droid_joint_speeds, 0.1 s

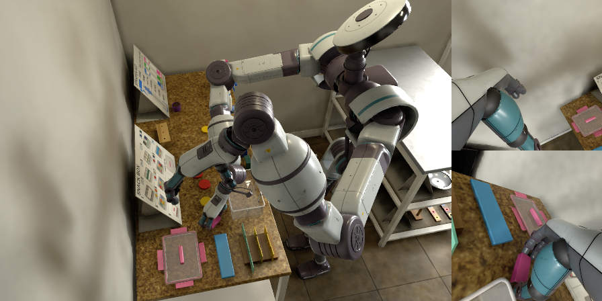R joints 90 17 -118 101 -152 55 -104, 614 118 27, 12 -13 -98, 82 58 3, 61, tips 21 13 153, 34 94 155, 9 94 155. L joints 92 50 -25 90 60 -116 18, 664 447 698, 0 0 -100, -100 0 0, 119, tips 21 14 152, 30 -130 154, 6 -130 154. Torso joints 558. Base. Camera 703 981 1398, -12 -67 -73, -98 21 -3

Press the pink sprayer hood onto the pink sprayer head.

[0.00, 0.00, 0.00, 0.00, 0.00, 0.00, 0.00, 0.49, 0.015, -0.007, 0.001, 0.001, 0.011, 0.007, 0.000, 0.015, 0.002, 0.00, 0.00, 0.00, 0.00, 0.00, 0.00, 0.00, 0.00, 0.000, 0.000, 0.000, 0.000, 0.000, 0.000, 0.000, 0.000, 0.000, 0.000, 0.000, 0.000, 0.00]
